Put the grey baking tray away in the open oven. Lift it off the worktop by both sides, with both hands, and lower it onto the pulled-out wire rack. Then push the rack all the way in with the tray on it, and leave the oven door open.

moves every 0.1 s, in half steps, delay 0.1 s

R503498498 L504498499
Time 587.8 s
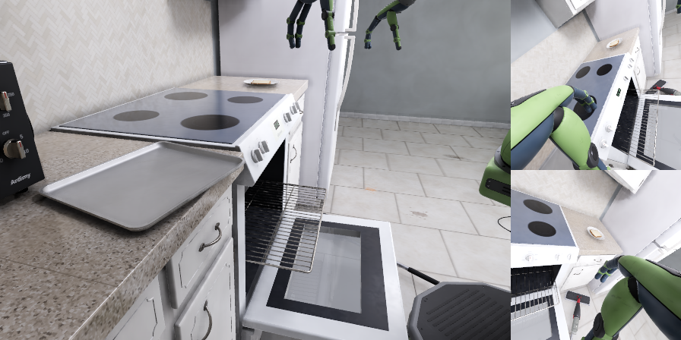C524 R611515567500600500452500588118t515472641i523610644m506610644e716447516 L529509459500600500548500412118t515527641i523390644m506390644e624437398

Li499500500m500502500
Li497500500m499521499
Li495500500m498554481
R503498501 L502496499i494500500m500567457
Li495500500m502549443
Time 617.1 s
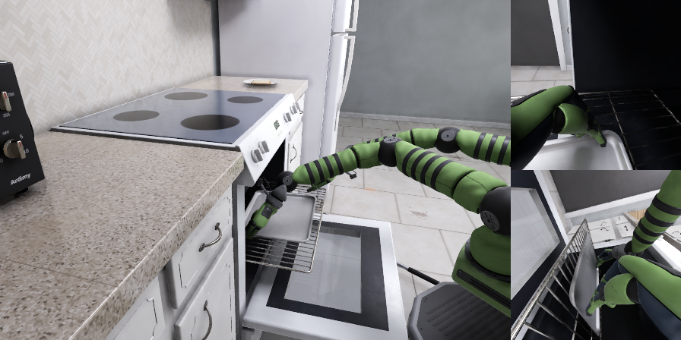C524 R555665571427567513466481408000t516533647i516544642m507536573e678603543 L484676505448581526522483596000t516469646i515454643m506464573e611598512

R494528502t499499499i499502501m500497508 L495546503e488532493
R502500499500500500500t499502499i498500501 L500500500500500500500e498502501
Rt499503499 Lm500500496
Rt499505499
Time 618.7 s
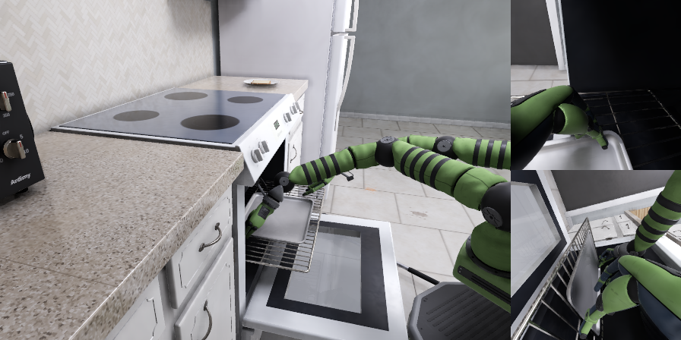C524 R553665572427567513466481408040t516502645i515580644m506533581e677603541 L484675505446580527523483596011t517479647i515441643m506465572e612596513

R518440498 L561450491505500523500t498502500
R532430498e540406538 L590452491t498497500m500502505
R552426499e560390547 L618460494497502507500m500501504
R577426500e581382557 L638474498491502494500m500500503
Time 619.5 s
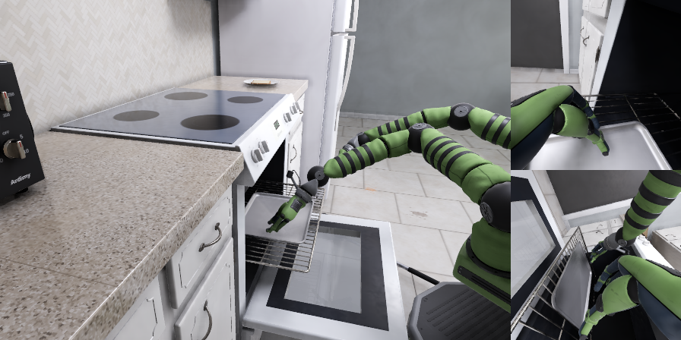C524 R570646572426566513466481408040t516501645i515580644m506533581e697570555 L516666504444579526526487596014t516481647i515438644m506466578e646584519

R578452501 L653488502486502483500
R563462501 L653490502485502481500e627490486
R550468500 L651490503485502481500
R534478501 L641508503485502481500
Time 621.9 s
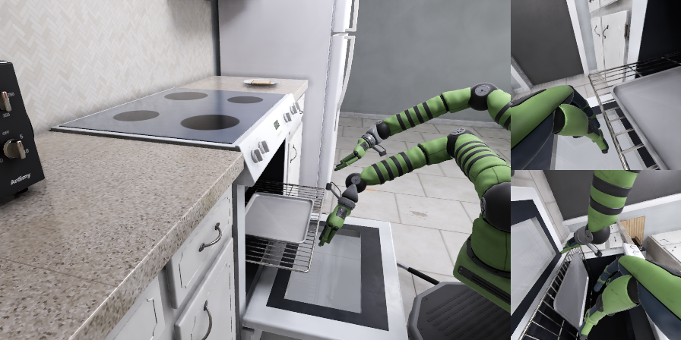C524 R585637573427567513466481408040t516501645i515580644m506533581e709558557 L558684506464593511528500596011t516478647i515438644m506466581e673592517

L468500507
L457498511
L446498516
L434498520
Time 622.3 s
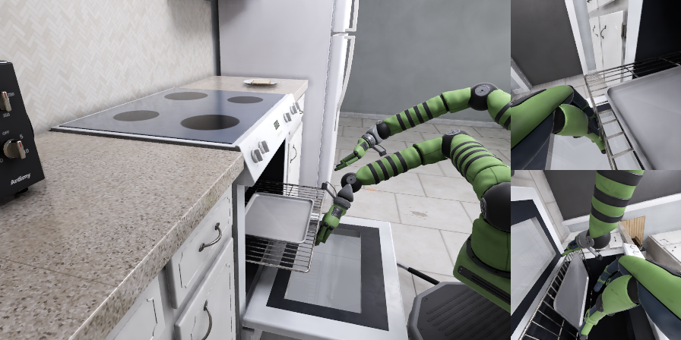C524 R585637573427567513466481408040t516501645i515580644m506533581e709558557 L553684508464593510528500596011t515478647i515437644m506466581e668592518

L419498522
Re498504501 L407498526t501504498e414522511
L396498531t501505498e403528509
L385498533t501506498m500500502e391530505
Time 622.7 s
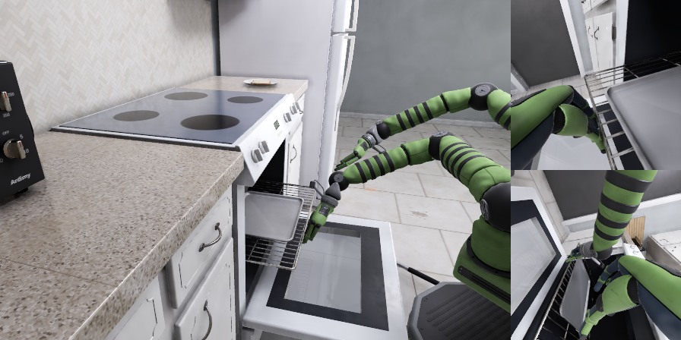C524 R585637573427567513466481408040t516501645i515580644m506533581e709558557 L540684512464593510528500596011t515477646i515437644m506466581e656595519

L376498534i499501499e380530500
L370498535t501508498e376532493
L372498534i500501500
L379498534t501508497
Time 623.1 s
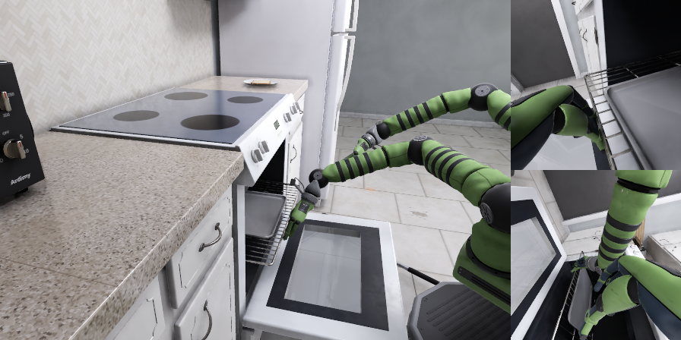C524 R585637573427567513466481408040t516501645i515580644m506533581e709559557 L521684517464593510528500596011t515478646i515438643m506466582e638600519

L388498531t501509497
L399498528
L411498525t501510497
L422498520t501511497
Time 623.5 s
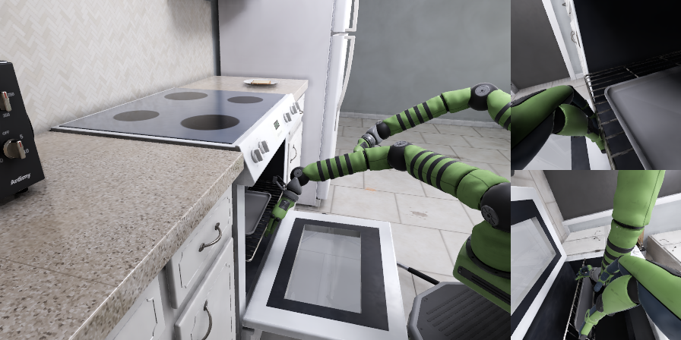C524 R585637573427567513466481408040t516501645i515580644m506533581e709559557 L505684522464593510528500596011t515478646i515438644m506466582e622603516

L436498519m500500502
L445496515t501511497
L457496511t501511497
L469498508t501511497
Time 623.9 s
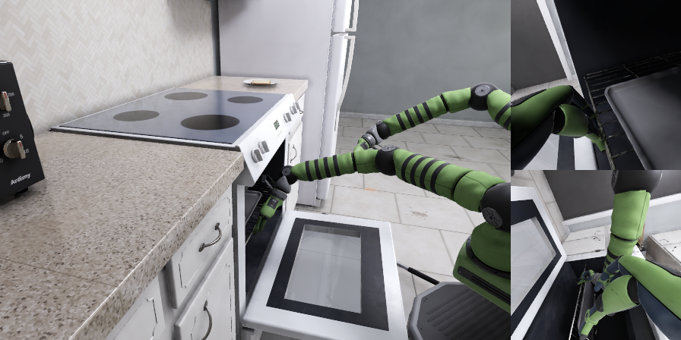C524 R585637573427567513466481408040t516501645i515580644m506533581e709559557 L496684524464593510528500596012t514479646i515438644m506466582e612606512

L480496506m499500502
Lt503511497
L484498505t505511497
hold
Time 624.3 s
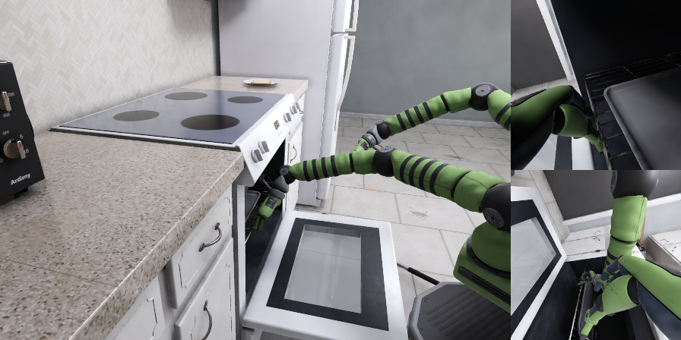C524 R585637573427567513466480408040t516501645i515580644m506533581e709559557 L496684524464593510527500596013t512480646i514438644m505466583e611606512

Lt506511497i501500500
Lt507511496i502500500
L489498505t508514496i502498500
L506496498t508521495i502492500
L531492492t509530493i502485499
L564484481t509536491i502479499e574474528
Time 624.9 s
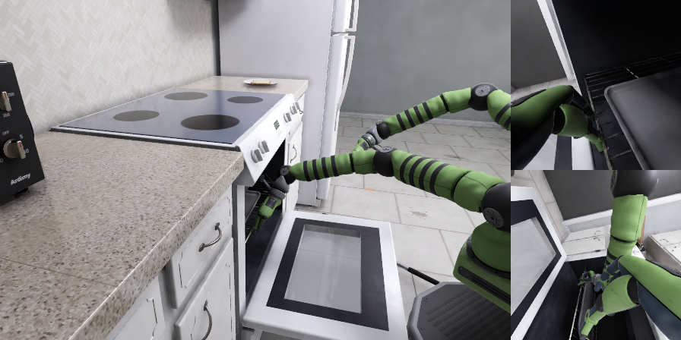C524 R585637573427567513466481408040t516501645i515580644m506533581e709559557 L496684524463592511527500596017t515482646i516434644m505466584e613605513

L596472475t505532491i500484500e607462535
L620456464t498515494i499496500e630450537
R502498499 L628444461499500498500t494499498i499503501m500500499e634440529
R502500499 L631432462t494495499i499505501m501500499e637432520
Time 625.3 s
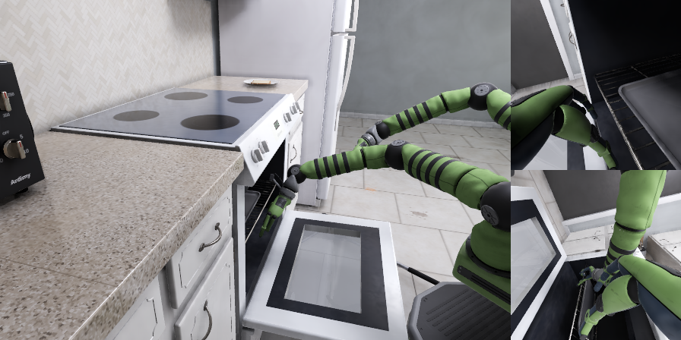C524 R585637573427567513466481408040t516501645i515580644m506533581e709558557 L510680520464592511529500596047t522503644i516417643m505466584e631598518

R502498499 L628422461t495498499m501500498e629430511
L617420463e621432502
L602428469t498503499e603446497
L580442476
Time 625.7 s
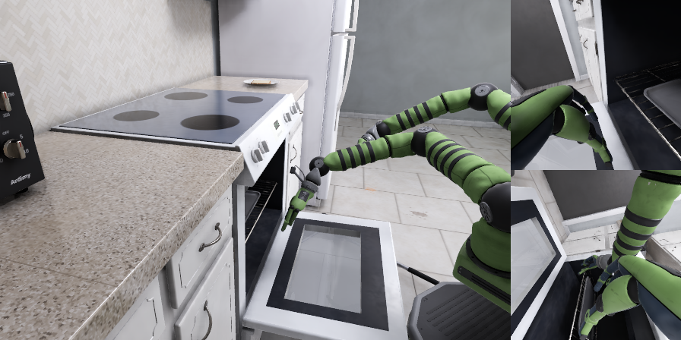C524 R585637573427567513466480408040t516501645i515580644m506533581e709558557 L531667514464593511529499596037t516495646i516421644m506466582e651587519

L560454482
L537470487m501501499
Lt499502500
hold
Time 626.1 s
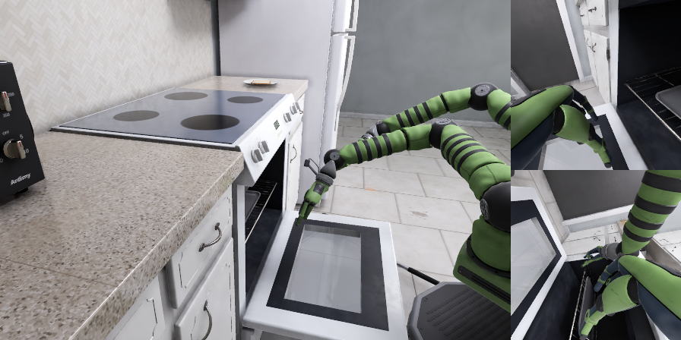C524 R585637573427567513466480408040t516501645i515580644m506533581e709558557 L539662512464593511529500596038t516496645i516421644m506466582e659582518

Lm500500499
L502498499
hold
hold
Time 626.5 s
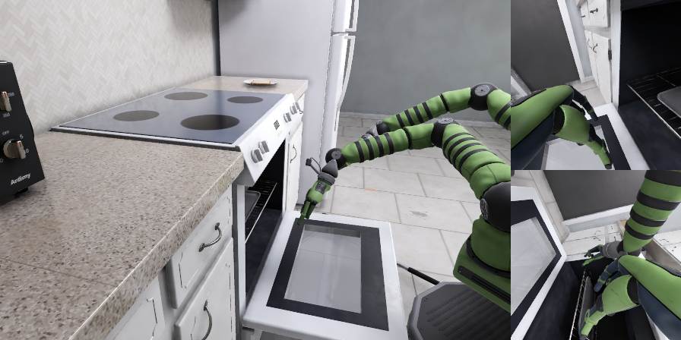C524 R585637573427567513466481408040t516501645i515580644m506533581e709558557 L539661512464593511528500596039t515498645i516421644m506467582e659582518

hold
hold
hold
hold
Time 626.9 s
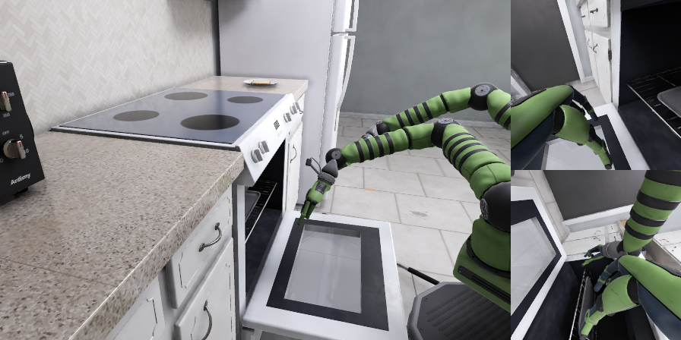C524 R585637573427567513466481408040t516501645i515580644m506533581e709558557 L539661512464593511528500596040t515498645i516421644m506466582e659582518

done
